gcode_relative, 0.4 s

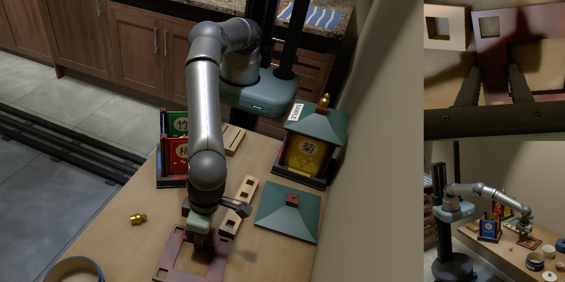R 715 166 15, 0 0 -100, 98 17 0, 33. Camera 1120 321 686, -71 -27 -65, -41 91 8

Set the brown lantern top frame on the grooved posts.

G91 G1 X-0.2 Y0.1 Z17.1 A0.0 B0.0 C0.0 S25.5
